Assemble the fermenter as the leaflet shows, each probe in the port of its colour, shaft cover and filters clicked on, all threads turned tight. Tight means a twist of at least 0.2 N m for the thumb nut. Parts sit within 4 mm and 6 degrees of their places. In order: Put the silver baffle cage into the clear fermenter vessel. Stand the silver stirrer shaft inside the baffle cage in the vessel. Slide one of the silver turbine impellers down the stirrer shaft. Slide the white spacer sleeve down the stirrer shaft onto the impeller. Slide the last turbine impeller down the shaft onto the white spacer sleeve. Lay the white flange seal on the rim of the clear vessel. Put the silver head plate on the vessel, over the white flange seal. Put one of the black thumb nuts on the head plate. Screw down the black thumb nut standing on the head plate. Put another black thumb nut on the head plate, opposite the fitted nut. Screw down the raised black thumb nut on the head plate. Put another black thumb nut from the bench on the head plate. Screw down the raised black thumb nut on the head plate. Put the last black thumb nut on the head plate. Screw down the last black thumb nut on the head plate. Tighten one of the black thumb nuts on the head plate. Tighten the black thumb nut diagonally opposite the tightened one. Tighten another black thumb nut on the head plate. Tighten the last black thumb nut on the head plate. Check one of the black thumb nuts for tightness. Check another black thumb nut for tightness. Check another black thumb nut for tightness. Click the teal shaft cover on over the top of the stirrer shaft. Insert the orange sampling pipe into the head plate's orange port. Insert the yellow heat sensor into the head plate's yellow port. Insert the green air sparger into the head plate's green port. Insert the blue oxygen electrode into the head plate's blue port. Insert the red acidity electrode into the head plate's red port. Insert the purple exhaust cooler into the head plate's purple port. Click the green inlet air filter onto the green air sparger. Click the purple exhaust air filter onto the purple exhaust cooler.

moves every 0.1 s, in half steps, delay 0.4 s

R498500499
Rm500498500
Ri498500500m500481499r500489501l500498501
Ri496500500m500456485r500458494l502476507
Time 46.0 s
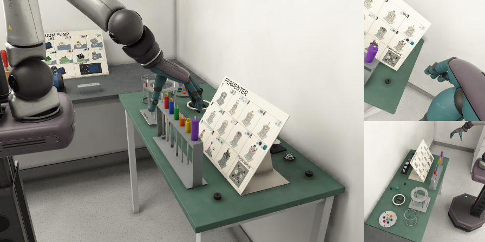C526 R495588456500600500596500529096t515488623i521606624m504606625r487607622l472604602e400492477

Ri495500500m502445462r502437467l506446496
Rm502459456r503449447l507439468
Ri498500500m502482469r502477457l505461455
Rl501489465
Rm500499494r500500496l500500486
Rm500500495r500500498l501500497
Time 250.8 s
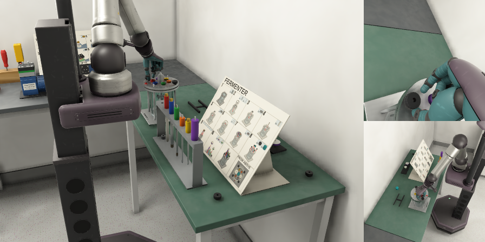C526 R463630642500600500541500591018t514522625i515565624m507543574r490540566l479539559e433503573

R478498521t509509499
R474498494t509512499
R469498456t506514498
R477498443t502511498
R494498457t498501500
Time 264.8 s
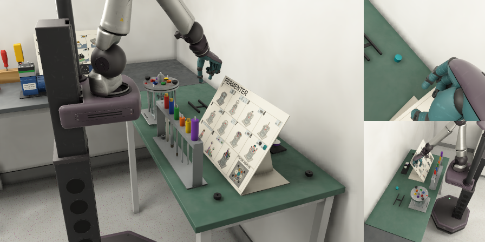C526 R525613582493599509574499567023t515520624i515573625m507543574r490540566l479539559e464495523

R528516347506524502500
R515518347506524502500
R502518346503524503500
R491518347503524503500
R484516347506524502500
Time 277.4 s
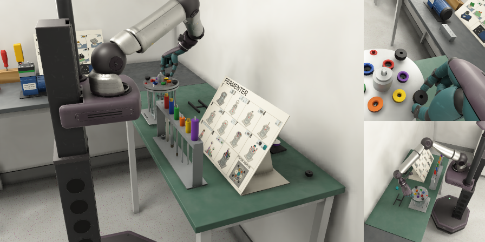C526 R483629650490597477409500541013t517528624i515567626m507545563r490543556l478541551e503540575

Rm500500506r500498507l501498506
R497496497503500500500m499500506
R495496493515500494500m499499505r500500504l500500503
R495496491529500487500m500500502r500500502l500500502
R493496489537500484500t499500500m500500502r500500502l500500502
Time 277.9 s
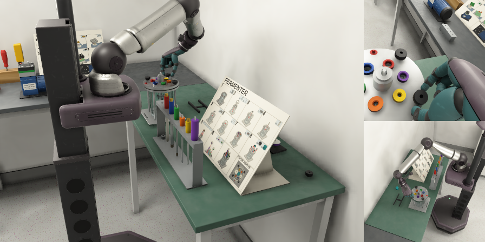C526 R483629650490597477409500541017t516525624i515569626m507544568r490542559l478541553e503540575

R495496488537500484500
R504496485526500488500
R516498487m500500501r500499501
R522498495
R522500505
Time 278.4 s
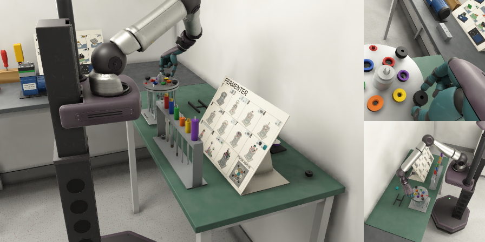C526 R483628649495599491409500541017t515525624i516570626m506544573r490541565l479539559e503536570

R524500509i499496499
R518500512
R485500521i500492499
R450498529i501492499
R445498520i501493499
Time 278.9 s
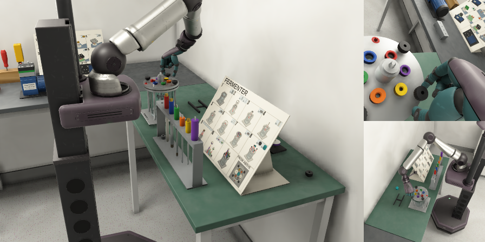C526 R485628649499600499409500541020t515525624i515574626m506544574r490540566l479539559e505533564

R463498501i500499500
R483498483i500502500
R489498473
R486498470t504504499
R482498472
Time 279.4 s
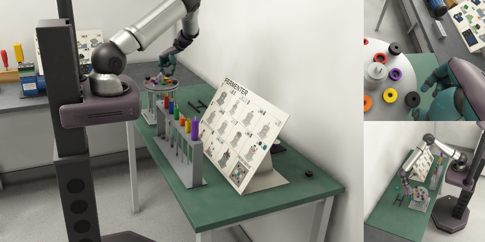C526 R481628653500600499409500541018t514523625i515567625m506544574r490540566l479539559e503534568

R476498475t508506500
R479498478t508509500
R511498470t507511499
R546498466t503512498
R553500476
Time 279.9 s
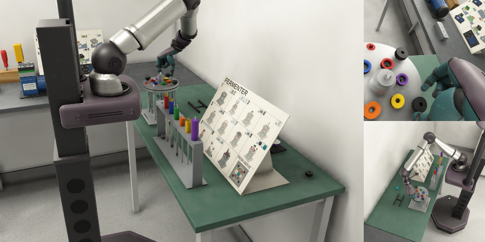C526 R479628649500600500409500541024t511518624i515569625m506544574r490540566l479539559e503532566

R536500494t497499500
R512500510t496495501
R506498521
R511498525501500498500i499497500
R517500524
